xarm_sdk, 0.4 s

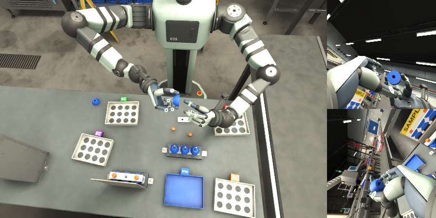R 527 -1 1205, 18 91 37, 91 -1 -41, 23, tips 13 14 104, 13 61 105, 6 37 56, -8 35 50. L 541 37 1192, -26 -91 32, -77 0 -63, 51, tips 13 4 105, 13 -82 106, 5 -37 62, -8 -34 55. Base. Camera 828 13 1771, -43 -8 -90, -10 99 -4
right.set_servo_cartesian([527.5, -0.9, 1205.5, -47.9, -56.0, -48.1])
right.set_gripper_position(239)
right.move_thumb(13.5, 13.5, 104.3)
right.move_index(13.2, 61.0, 105.4)
right.move_middle(5.6, 36.5, 56.4)
right.move_ring(-8.2, 34.8, 49.8)
left.set_servo_cartesian([540.5, 37.3, 1191.7, -63.1, -44.7, 144.3])
left.set_gripper_position(542)
left.move_thumb(12.8, 4.4, 105.0)
left.move_index(12.8, -82.4, 105.5)
left.move_middle(5.2, -36.9, 62.3)
left.move_ring(-8.3, -34.0, 55.2)
base.move(0.0, 0.0, 0.0)

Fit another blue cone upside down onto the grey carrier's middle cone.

right.set_servo_cartesian([527.4, -1.5, 1205.5, -47.9, -56.0, -48.1])
right.set_gripper_position(84)
right.move_thumb(13.6, 19.3, 103.6)
right.move_index(13.7, 55.4, 104.4)
right.move_middle(5.6, 36.5, 56.7)
right.move_ring(-8.2, 34.3, 50.1)
left.set_servo_cartesian([536.7, 32.5, 1195.0, -63.1, -44.7, 143.8])
left.set_gripper_position(502)
left.move_thumb(12.8, 1.4, 105.0)
left.move_index(12.8, -77.3, 105.5)
left.move_middle(5.2, -36.8, 61.9)
left.move_ring(-8.2, -34.1, 54.7)
